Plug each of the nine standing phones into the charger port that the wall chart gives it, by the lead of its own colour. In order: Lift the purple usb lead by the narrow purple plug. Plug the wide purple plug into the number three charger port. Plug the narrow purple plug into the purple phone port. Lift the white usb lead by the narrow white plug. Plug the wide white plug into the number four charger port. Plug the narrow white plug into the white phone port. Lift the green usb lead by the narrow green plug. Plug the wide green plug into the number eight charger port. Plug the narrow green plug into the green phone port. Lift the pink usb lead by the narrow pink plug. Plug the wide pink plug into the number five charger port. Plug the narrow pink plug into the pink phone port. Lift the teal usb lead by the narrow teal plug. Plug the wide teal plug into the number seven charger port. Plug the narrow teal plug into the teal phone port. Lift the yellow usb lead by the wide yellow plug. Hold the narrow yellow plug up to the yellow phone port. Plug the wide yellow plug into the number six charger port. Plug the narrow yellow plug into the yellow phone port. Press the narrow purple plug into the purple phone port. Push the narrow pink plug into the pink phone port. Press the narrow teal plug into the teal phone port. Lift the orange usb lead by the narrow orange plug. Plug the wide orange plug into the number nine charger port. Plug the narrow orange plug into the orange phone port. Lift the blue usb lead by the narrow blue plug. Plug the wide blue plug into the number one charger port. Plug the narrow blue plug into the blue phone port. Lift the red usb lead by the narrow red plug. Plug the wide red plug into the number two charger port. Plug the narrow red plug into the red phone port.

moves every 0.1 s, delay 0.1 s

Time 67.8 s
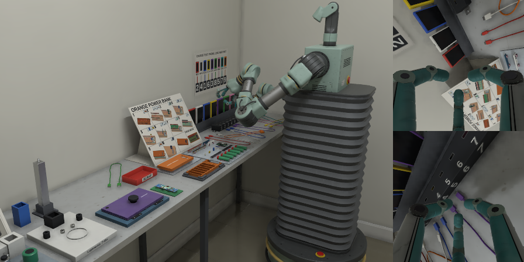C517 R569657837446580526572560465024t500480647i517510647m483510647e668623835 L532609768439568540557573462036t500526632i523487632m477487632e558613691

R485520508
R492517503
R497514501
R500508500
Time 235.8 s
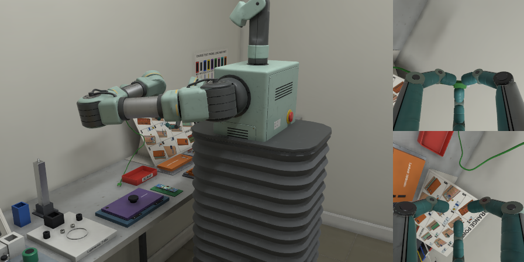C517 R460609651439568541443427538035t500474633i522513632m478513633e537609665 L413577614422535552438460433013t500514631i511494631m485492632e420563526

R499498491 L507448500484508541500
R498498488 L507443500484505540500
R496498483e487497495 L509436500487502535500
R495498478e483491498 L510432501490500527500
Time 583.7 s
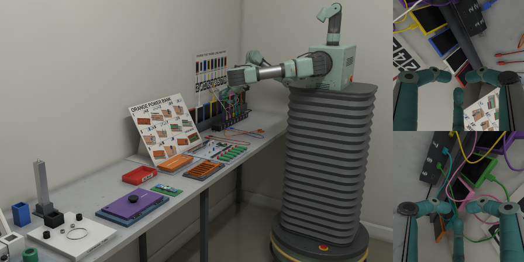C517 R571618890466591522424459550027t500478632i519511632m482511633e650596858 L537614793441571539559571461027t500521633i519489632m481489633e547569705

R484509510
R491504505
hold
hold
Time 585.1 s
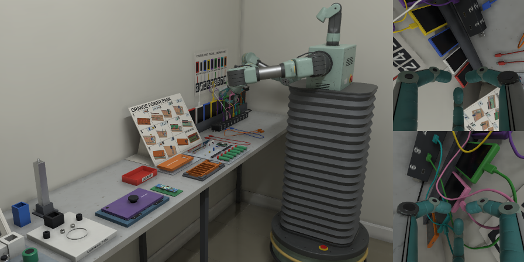C517 R565621894466591522424459550027t500478632i519511632m482511633e647593857 L537614793441571539559571461027t500521633i519489632m481489633e547569704

R492501505500500499500t500502500i498499500m501499500
R491501505t500503499i496498498m504498498
R491501505499500499500t500505497i493496496m507496496
R491500505t500500501i500500501m499500501
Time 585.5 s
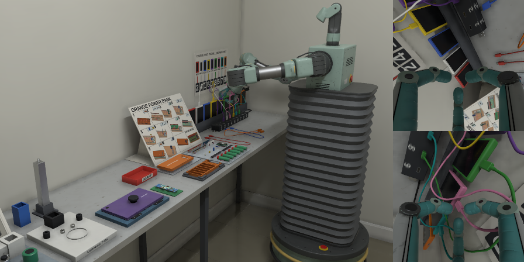C517 R561622896467592522423460551019t500482631i515509631m485509631e643589856 L537614793441571539559571461027t500521633i519489632m481489633e547569704

Rt500498501i502501502 L501498499
R498498501500500500500
hold
Rt500504500i497498500m504498500
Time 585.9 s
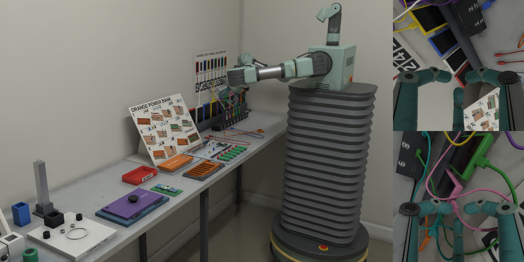C517 R560623897467592521423461551023t500480632i517510632m483509633e641587855 L537614793441571539559571461027t500521633i519489632m481489633e547569704

Rt500505500i496498500
Rt500505500
Rt500504500i496498500m504498500
Rt500504500i496498500m504498500
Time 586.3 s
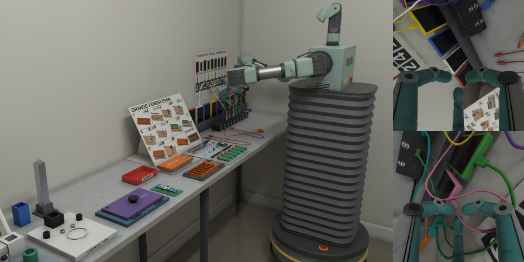C517 R560623897467592521423461551013t500485632i513508632m487507632e641587855 L537614793441571539559571461027t500521633i519489632m481489633e547569704

Rt500504500i496498500m504498500
Rt500504500i496498500m504498500
Rt500504500i496497500m504498500
Rt500499500i496497500m504497500
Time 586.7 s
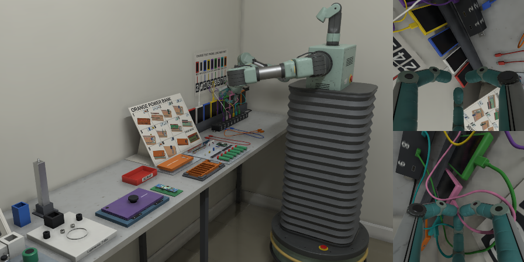C517 R560622897467592521423461551005t500489633i508505633m491506633e641587856 L537614793441571539559571461027t500521633i519489632m481489633e547569704

Ri496497500m505497500
Ri495497500m505496499
Rm502499499
Ri498500499m502499498
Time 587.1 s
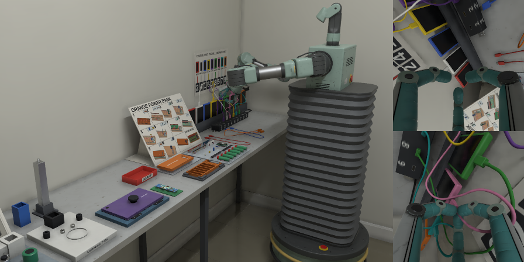C517 R560622897467592521423461551002t500488633i507502634m492503634e641587856 L537614793441571539559571461027t500521633i519489632m481489633e547569704

Rt500504498i494498495m507497495
hold
hold
hold
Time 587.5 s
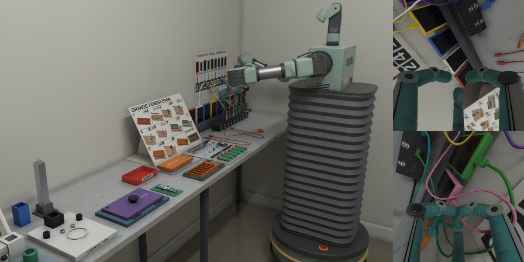C517 R560622897467592521423461551001t500489632i506502633m493504633e641587856 L537614793441571539559571461027t500521633i519489632m481489633e547569704

R502500499
R502502499
R502504499
R502506499
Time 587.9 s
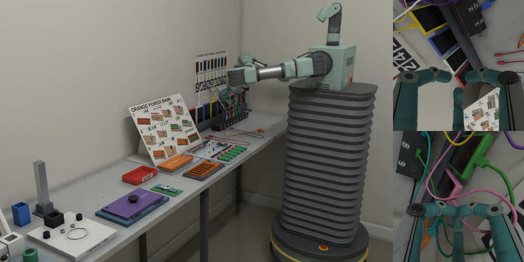C517 R560622897467592521423461551001t500489632i506502633m493504633e641587856 L537614793441571539559571461027t500521633i519489632m481489633e547569704

R502508500
R503510500
R503512500
R503513500
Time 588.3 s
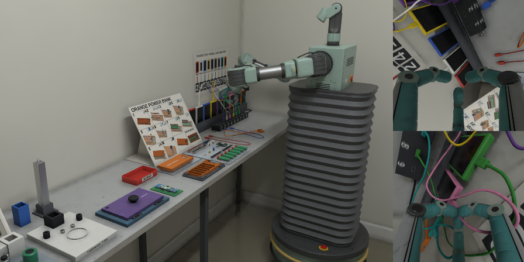C517 R560623897467592522423460551001t500490631i506503632m493504633e641588855 L537614793441571539559571461027t500521633i519489632m481489633e547569704

R503513500
R503514500
hold
Rt500502500i493496496m508494496
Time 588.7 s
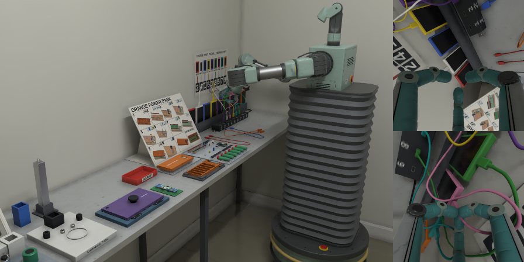C517 R560624897466592522424460551001t500491630i506504632m493505632e641588855 L537614792441571539559571461027t500521633i519489632m481489633e547570704

R502513499
Rt500503500i492495496m509493495
Ri491494495m510493494
Rt500504499
R502513499i490494494m511492493
R502514499t500505498i489493493m512492492
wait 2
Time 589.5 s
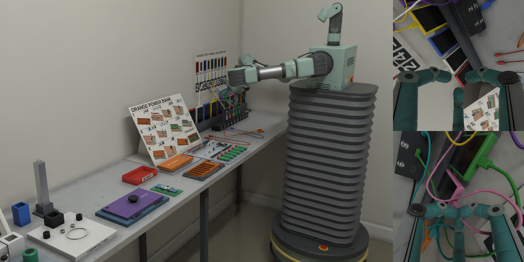C517 R560624897466592522424460551001t500491629i506504631m493506632e641588855 L537614793441571539559571461027t500521633i519489632m481489633e547570704

R502509499
R502504499
R502501499
R502500499
R502500499t500502499i494496495m507495495
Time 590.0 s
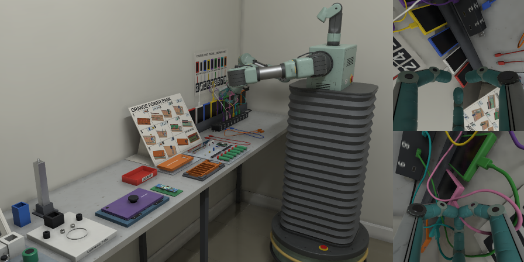C517 R560624897467592522423461551000t500490630i506503632m493505632e641588855 L537614793441571539559571461027t500521633i519489632m481489633e547570704

Rt500496501i503502499m498500499
Rt500492502i509506501m491504500
Rt500492502i511507501m490505501
Rt500493502m490506502
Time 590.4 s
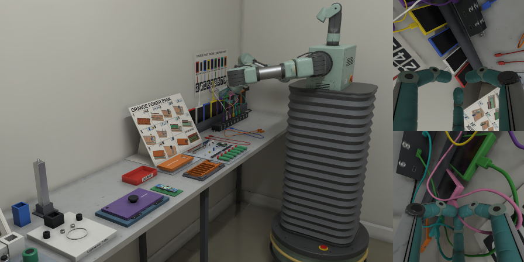C517 R560624897467592521423461551009t500487631i510506632m489506632e641588855 L537614793441571539559571461027t500521633i519489632m481489633e547569704

Ri504503501m496503501
Rt500499500i501501500m499501500
R502497498t500497500i503502500m498501500
R504493497501500501500
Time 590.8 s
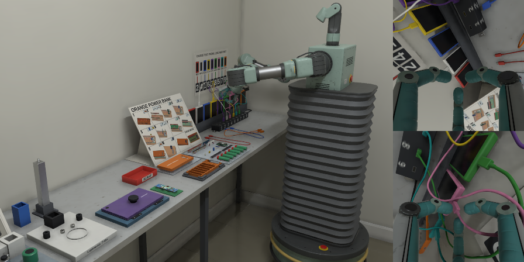C517 R560624897468592521423461551022t500481633i516510633m483510633e642588855 L537614793441571539559571461027t500521633i519489632m481489633e547569704

R506489496501500502500m498501500
R512487493501500502500
R516487490
R518490488
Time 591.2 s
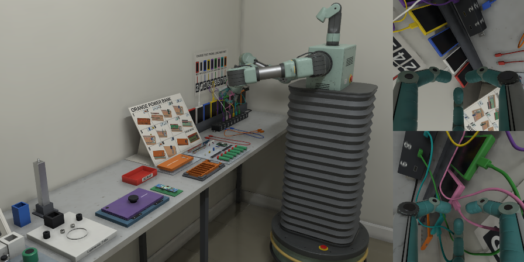C517 R562621896466591522424459550027t500478633i519511632m482511633e645591857 L537614793441571539559571461027t500521633i519489632m481489633e547569704

R517493488
R512497491
hold
hold
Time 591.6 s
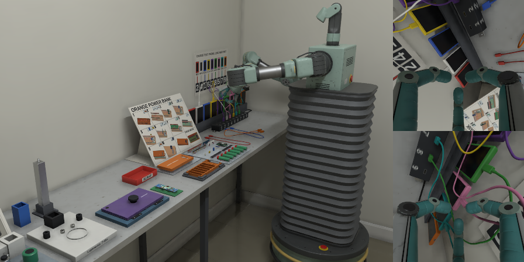C517 R567619892466591523424459550028t500478633i519511632m481511633e648595857 L537614793441571539559571461027t500521633i519489632m481489633e547569704

hold
R506495496
R512493494
R521491500i501500501
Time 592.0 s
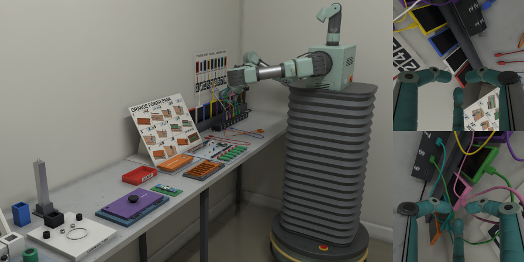C517 R568619892466591522424459550028t500478633i519511632m481511633e649596858 L537614793441571539559571461027t500521633i519489632m481489633e547569704

R528491509
R533493525i500499500
R534496536i499500500
R526499539
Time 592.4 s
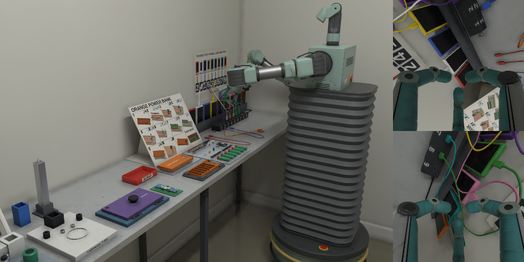C517 R577617896466591523424459550028t500478633i520511633m481511633e657596862 L537614793441571539559571461027t500521633i519489632m481489633e547569704

R516503535
R500507526
R489509519
R484509512
